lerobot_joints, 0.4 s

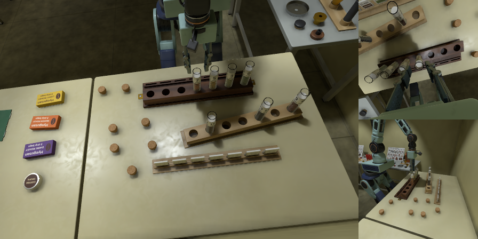R joints 0 15 -3 125 2 40 -3, 407 -13 184, 0 1 -100, -1 -100 -1, 46. Torso joints 343. Base. Camera 868 -79 728, -44 -3 -90, 10 99 -8
{"j1.pos": 0.0, "j2.pos": 14.5, "j3.pos": -2.6, "j4.pos": 125.1, "j5.pos": 1.7, "j6.pos": 40.3, "j7.pos": -3.1, "grip.pos": 33, "t1.pos": 343.0, "forward.pos": 0.0, "left.pos": 0.0, "turn_left.pos": 0.0}

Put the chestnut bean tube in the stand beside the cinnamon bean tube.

{"j1.pos": -8.0, "j2.pos": 17.1, "j3.pos": 0.7, "j4.pos": 116.8, "j5.pos": 0.2, "j6.pos": 46.3, "j7.pos": 6.8, "grip.pos": 33, "t1.pos": 343.0, "forward.pos": 0.0, "left.pos": 0.1, "turn_left.pos": 0.0}
